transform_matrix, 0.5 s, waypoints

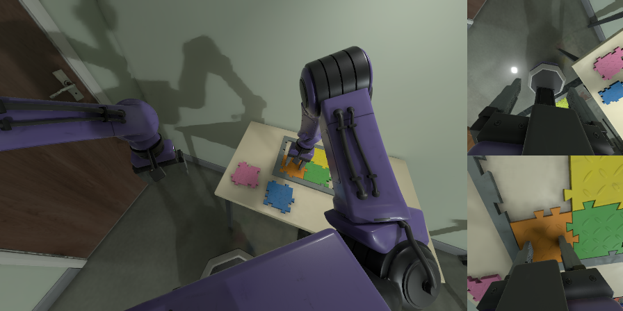R 429 -428 22, 0 0 -100, -66 -75 0, 54. L 414 91 227, 0 0 -100, 0 -100 0, 94. Base. Camera 120 -23 639, 58 -19 -79, -31 -95 0
right matrix: 0.751 -0.660 0.001 0.429 -0.660 -0.751 0.000 -0.428 0.001 0.000 -1.000 0.022; gripper: 0.054
left matrix: 1.000 0.000 0.001 0.414 0.000 -1.000 0.000 0.091 0.001 0.000 -1.000 0.227; gripper: 0.094
base: 0.000 0.000 0.000

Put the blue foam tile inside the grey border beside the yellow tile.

right matrix: 0.762 -0.647 0.000 0.415 -0.647 -0.762 0.001 -0.405 -0.001 -0.001 -1.000 0.054; gripper: 0.085
left matrix: 1.000 0.000 0.000 0.414 0.000 -1.000 0.000 0.090 0.000 0.000 -1.000 0.227
